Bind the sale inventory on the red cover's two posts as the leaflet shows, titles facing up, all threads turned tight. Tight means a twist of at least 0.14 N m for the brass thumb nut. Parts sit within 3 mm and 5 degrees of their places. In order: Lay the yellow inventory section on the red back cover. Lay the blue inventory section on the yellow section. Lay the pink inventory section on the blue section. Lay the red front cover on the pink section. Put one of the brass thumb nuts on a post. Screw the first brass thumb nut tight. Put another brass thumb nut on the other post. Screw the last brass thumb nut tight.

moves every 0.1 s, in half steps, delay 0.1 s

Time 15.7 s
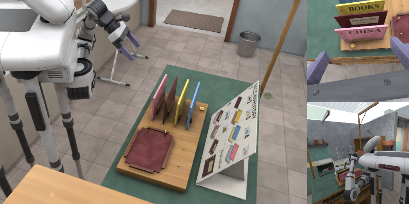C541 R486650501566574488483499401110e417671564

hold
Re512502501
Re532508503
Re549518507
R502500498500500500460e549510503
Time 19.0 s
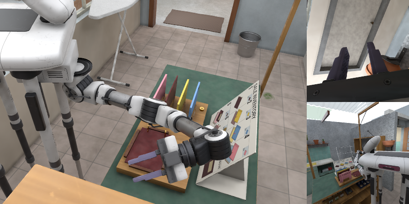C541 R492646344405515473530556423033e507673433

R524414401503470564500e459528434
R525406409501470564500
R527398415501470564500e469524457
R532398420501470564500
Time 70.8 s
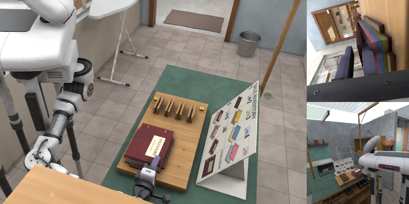C541 R513710405534511593496599490016e411698388

R491500471
R494500484
hold
hold
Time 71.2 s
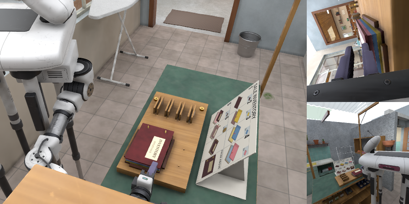C541 R511710398534511593496599490015e412696387

hold
hold
R500492500490500503518
R498480502479498508500
R497468510465498512500
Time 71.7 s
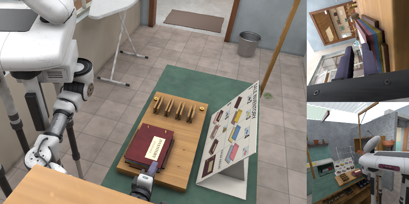C541 R511709398534516593494599485015e412695387

R498464524455500515500
R499472550455500515500
R500484576459500514500
R502494594461500514500e481412512
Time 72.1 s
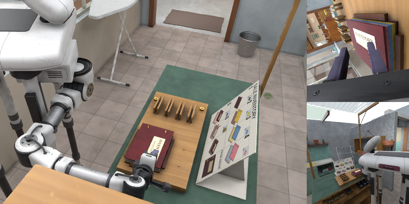C541 R511703406530545584485589457033e408678386

R503498602463500514500e491408515
R501500606465500512500e502408518
R501500606467500511500
R501498606467498511500e526422517
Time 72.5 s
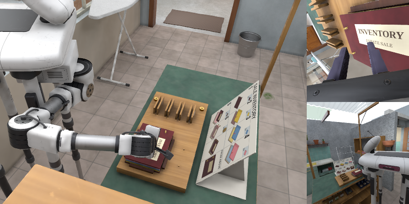C541 R511702427524568569477573436033e406660389

R501500606467498511500e539452508
R503500606467500509500e552476501
R503502604469500509500e568486497
R503506604471500509500e586492497
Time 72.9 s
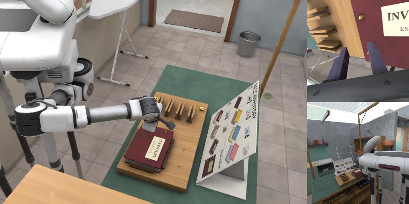C541 R512702449518584551472554420033e414648391

R503510604473500509500e604498499
R503512604477500508500e617502504
R503512604479500508500e632506514
R503514604477500506500e644510527
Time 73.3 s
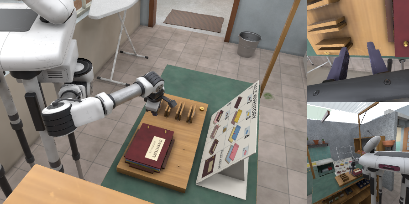C541 R513704471512593534469536412033e435647391

R503514606477500506500e655516544
R505514606477500506500e655508564
R505514604479500506500e649508581
R502516594477500508500e638514590
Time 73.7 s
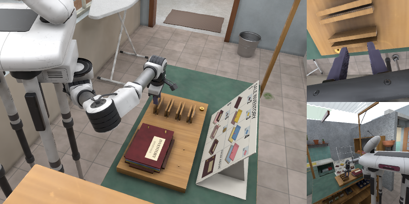C541 R514707494507598518468519407033e466649400

R502520580477500508500e616508595
R502520554479500506500e580502578
R499516528482500504500e550504553
R499510508
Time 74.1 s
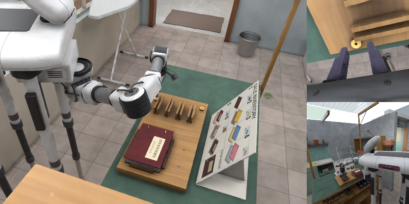C541 R514711508501600502467502405033e490650418

R500504502
hold
hold
R498510502
R498522504500498502500
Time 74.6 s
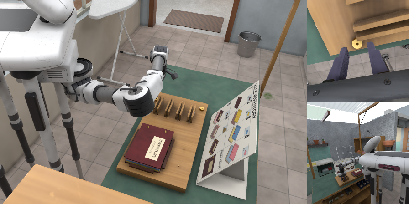C541 R514712509500600500467500405033e493651421

R496534504
R498538502
R498532502
R500522502
